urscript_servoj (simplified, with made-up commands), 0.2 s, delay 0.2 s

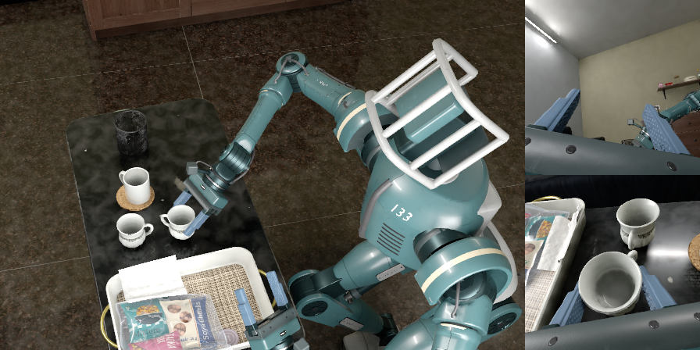R joints 48 74 -69 120 -145 37 49, 501 -276 64, 73 25 -64, 30 -95 -2, 65. L joints 55 49 -89 105 -136 -59 -3, 418 58 232, 16 -76 63, -84 -43 -32, 86. Torso joints 152. Camera 717 821 1483, -24 -62 -74, -95 31 5
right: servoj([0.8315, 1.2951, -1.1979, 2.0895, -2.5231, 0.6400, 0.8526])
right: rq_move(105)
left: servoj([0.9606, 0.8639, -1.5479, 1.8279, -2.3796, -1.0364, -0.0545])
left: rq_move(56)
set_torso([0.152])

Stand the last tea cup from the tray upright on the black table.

right: servoj([0.7782, 1.2703, -1.2033, 2.0542, -2.6215, 0.6122, 0.8939])
right: rq_move(127)
left: servoj([0.9605, 0.8627, -1.5481, 1.8261, -2.3796, -1.0366, -0.0540])
